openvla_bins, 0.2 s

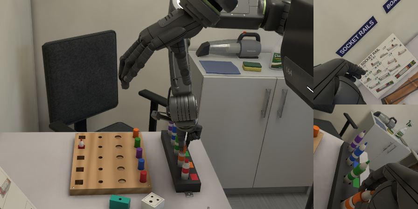R 79 125 1177, -8 90 44, 36 -39 85, 14, tips 13 25 104, 20 52 105, 5 52 105, -8 34 52, -17 33 46. L 0 -41 621, -7 90 44, 99 1 15, 81, tips 13 10 103, 18 -89 104, 3 -90 105, -11 -90 102, -24 -88 86. Base. Camera 720, 7 -90 -43

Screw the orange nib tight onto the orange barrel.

129 128 128 122 180 154 0 127 126 129 128 129 129 128 129 129 128 128 127 128 128 127 128 128 128 128 128 128 255 128 128 128 128 128 128 128 128 128 128 128 128 128 128 128 128 128 128
